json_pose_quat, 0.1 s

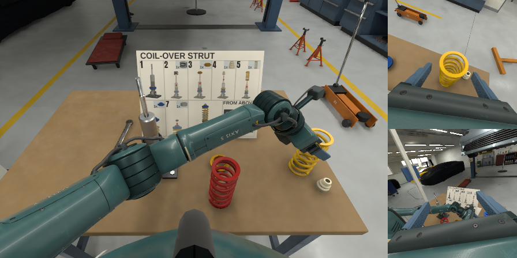R 252 -332 479, 77 64 -7, 64 -77 2, 110. L 451 -318 137, 13 -75 -65, -98 -18 0, 95. Base. Head 0 45. Camera 111 0 522, 71 0 -71, 0 -100 0
{"right": {"position": [0.252, -0.332, 0.479], "rotation": [0.225, -0.685, -0.255, -0.644], "gripper": 0.110}, "left": {"position": [0.451, -0.318, 0.137], "rotation": [0.271, 0.696, -0.581, 0.322], "gripper": 0.095}, "base": [0.000, 0.000, 0.000], "head": [0.002, 0.785]}

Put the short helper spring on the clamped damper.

{"left": {"position": [0.452, -0.320, 0.131], "rotation": [0.271, 0.696, -0.581, 0.323]}}
